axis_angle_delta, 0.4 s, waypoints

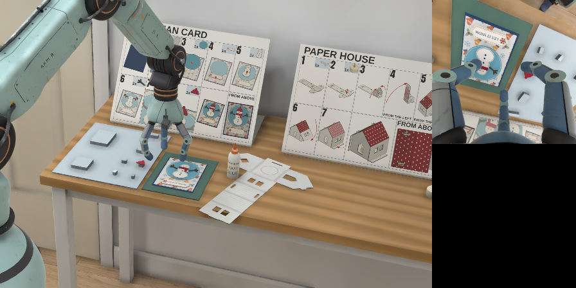R 530 -2 58, -8 -6 -100, -16 99 -4, 75, tips 0 -52 147, 36 21 147, -37 21 147. Base. Camera -719 -980 1014, 72 47 -50, 57 -82 5

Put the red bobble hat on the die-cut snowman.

position: -0.4 1.1 -0.1; rotation: 0.16 -0.11 0.98 3.9; gripper: 4.0; thumb: 0.0 1.7 0.0; index: -1.7 -1.0 0.0; middle: 1.7 -1.0 0.0
base: 0.0 0.0 0.0
